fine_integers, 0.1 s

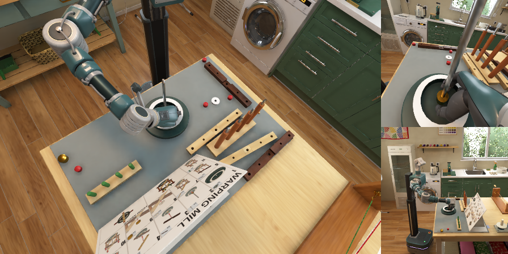R 529 -168 47, -41 7 -91, 17 99 0, 41, tips 15 19 124, 24 75 125, 6 75 126, -10 40 66, -21 39 60. Base. Camera 882 -275 726, -35 24 -91, 40 91 9
52871,-16753,4739,-2299,-27037,-528,4106,1537,1906,12438,2407,7518,12508,592,7505,12575,-1029,3976,6622,-2133,3915,5952,0,0,0

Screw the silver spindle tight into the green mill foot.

52882,-16618,4755,3936,-26897,978,4086,1546,1965,12437,2405,7522,12506,593,7515,12580,-1039,3983,6624,-2101,3912,5961,-7,5,-2
